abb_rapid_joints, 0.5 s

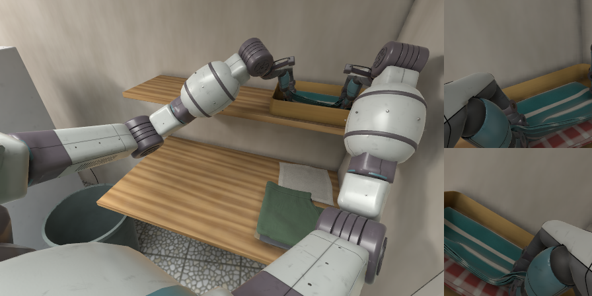R joints 80 17 -8 77 33 -83 -4, 960 -251 1215, 24 14 -96, 93 23 27, 1, tips 21 45 154, 29 65 155, 6 66 155. L joints 84 12 -42 87 22 -77 56, 919 -62 1218, 32 -33 -89, -95 -13 -30, 0, tips 22 -45 154, 34 -62 155, 6 -62 153. Torso joints 501. Base. Camera 121 -249 1504, 70 43 -57, 53 -85 2
T_ROB_R: MoveAbsJ [80.2,17.1,-8.3,76.5,32.9,-82.6,-4.1], vmax, fine, tool0;
T_ROB_R: g_MoveTo 0.7;
T_ROB_R: Set_thumb [21.3,44.5,154.2];
T_ROB_R: Set_index [29.4,65.0,155.2];
T_ROB_R: Set_middle [5.7,66.2,154.9];
T_ROB_L: MoveAbsJ [84.4,12.2,-41.6,87.2,22.1,-77.4,56.4], vmax, fine, tool0;
T_ROB_L: g_MoveTo 0.0;
T_ROB_L: Set_thumb [22.5,-44.8,154.3];
T_ROB_L: Set_index [34.3,-61.8,154.9];
T_ROB_L: Set_middle [5.9,-61.9,153.4];
Set_torso [500.6];
Set_base [0.0,0.0,0.0];

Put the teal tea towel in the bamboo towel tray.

T_ROB_R: MoveAbsJ [80.9,17.0,-8.5,75.7,32.9,-83.4,-4.0], vmax, fine, tool0;
T_ROB_R: g_MoveTo 3.2;
T_ROB_R: Set_thumb [21.5,45.4,153.0];
T_ROB_R: Set_index [29.6,71.2,154.6];
T_ROB_R: Set_middle [6.4,71.1,154.2];
T_ROB_L: MoveAbsJ [84.9,11.9,-41.3,86.5,23.1,-78.2,56.1], vmax, fine, tool0;
T_ROB_L: g_MoveTo 3.2;
T_ROB_L: Set_thumb [21.7,-45.6,153.6];
T_ROB_L: Set_index [29.5,-72.0,154.5];
T_ROB_L: Set_middle [5.6,-72.0,154.8];
Set_base [0.1,0.0,0.0];
